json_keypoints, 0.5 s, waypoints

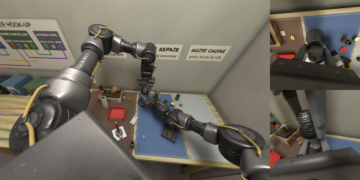R 542 310 83, 39 89 -26, 92 -40 0, 33. L 541 308 131, 0 0 -100, 31 -95 0, 54. Base. Head 39 44. Camera 114 52 614, 56 46 -69, 63 -77 0
{"right": {"points": [495.3, 203.7, 114.1, 517.4, 320.6, 83.1, 566.0, 299.3, 83.0]}, "left": {"points": [540.9, 308.0, 250.7, 552.4, 272.5, 130.8, 529.7, 342.8, 130.5]}, "base": [0.0, 0.0, 0.000], "head": [0.687, 0.765]}

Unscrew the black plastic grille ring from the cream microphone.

{"right": {"points": [494.4, 204.0, 114.7, 532.0, 314.1, 83.5, 550.3, 306.1, 83.4]}, "left": {"points": [541.2, 307.8, 250.7, 556.5, 266.0, 130.7, 525.6, 349.3, 130.6]}, "base": [-0.2, 0.0, 0.000]}
